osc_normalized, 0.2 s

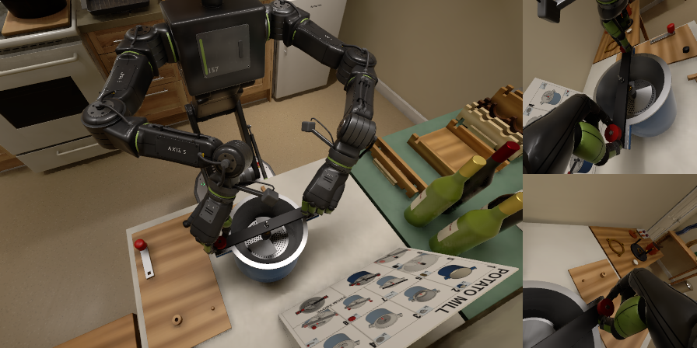R 610 -214 177, 1 1 -100, 52 -86 0, 13, tips 15 26 124, 16 64 125, 7 45 63, -10 42 56, -22 42 51. L 617 31 177, 0 0 -100, -51 86 0, 13, tips 16 -27 124, 15 -65 125, 6 -45 62, -10 -43 56, -22 -42 51. Base. Camera 849 -214 759, -53 24 -81, 41 91 0

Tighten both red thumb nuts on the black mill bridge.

[-0.005, 0.005, -0.003, 0.003, 0.003, -0.458, 1.00, -0.002, -0.018, 0.004, -0.006, 0.013, 0.005, 0.000, 0.000, 0.000, 0.000, 0.000, 0.000, 0.000, 0.000, 0.000, 0.002, -0.002, -0.001, -0.005, -0.005, -0.449, 1.00, 0.000, 0.018, 0.008, -0.003, -0.016, 0.008, 0.000, 0.000, 0.000, 0.000, 0.000, 0.000, 0.000, 0.000, 0.000, 0.000, 0.000, 0.000]
